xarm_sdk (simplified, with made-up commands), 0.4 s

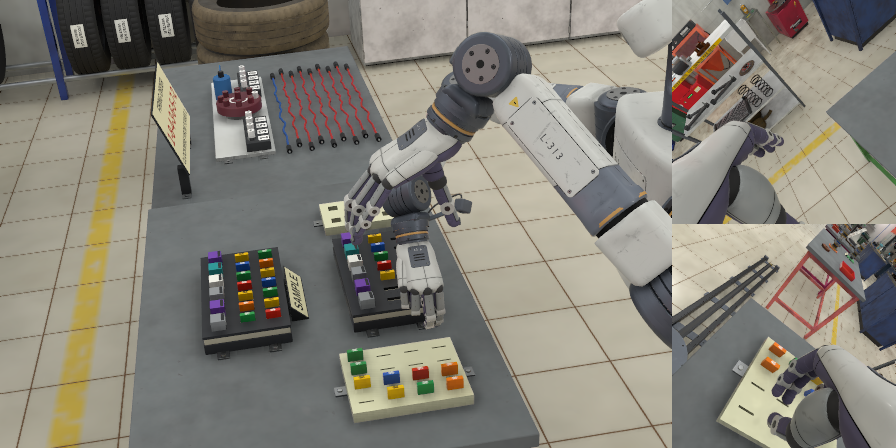R 439 -92 944, 0 0 -100, -11 99 0, 16, tips 15 31 124, 24 62 125, 7 62 125, -10 40 66, -21 39 59. L 501 303 1366, 0 0 -100, -100 0 0, 96, tips 15 12 123, 21 -106 124, 4 -106 125, -13 -107 122, -28 -104 102. Base. Camera 563 1287 1922, 2 -87 -49, -100 2 -8
right.set_servo_cartesian([439.3, -92.1, 943.8, -179.8, 0.2, -173.8])
right.set_gripper_position(138)
right.move_thumb(14.5, 31.3, 124.1)
right.move_index(23.6, 62.1, 125.2)
right.move_middle(6.6, 61.7, 125.3)
right.move_ring(-9.7, 40.0, 65.9)
right.move_little(-21.2, 38.5, 59.3)
left.set_servo_cartesian([500.6, 302.9, 1365.8, 180.0, 0.1, -90.0])
left.set_gripper_position(850)
left.move_thumb(15.1, 12.0, 123.1)
left.move_index(21.1, -105.7, 124.2)
left.move_middle(4.0, -106.2, 125.3)
left.move_ring(-12.5, -106.9, 121.5)
left.move_little(-28.1, -104.4, 102.2)
base.move(0.0, 0.0, 0.0)

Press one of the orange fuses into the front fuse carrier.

right.set_servo_cartesian([417.0, -17.4, 933.2, -180.2, -0.1, -173.7])
right.move_thumb(14.7, 31.8, 124.0)
right.move_index(22.8, 61.9, 125.2)
right.move_middle(6.9, 61.2, 124.8)
right.move_little(-20.9, 38.6, 59.4)
left.set_servo_cartesian([500.6, 303.5, 1365.8, 180.0, 0.0, -90.0])
base.move(0.0, 0.1, 0.0)
